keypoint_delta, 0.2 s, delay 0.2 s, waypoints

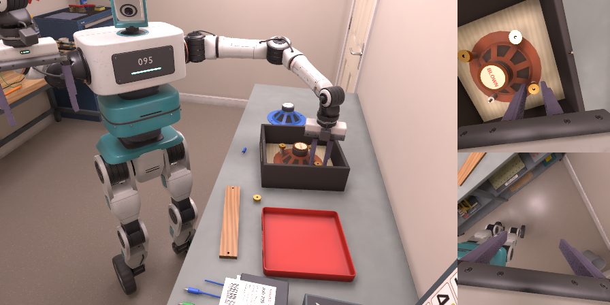R -441 357 700, 0 100 0, -82 0 -57, 128. L 330 662 930, 0 100 0, 97 0 -23, 35. Base. Camera 717, 1 55 83, 100 -2 0

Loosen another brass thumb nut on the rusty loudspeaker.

R500500500 L500500500466499462533500538 B500500500
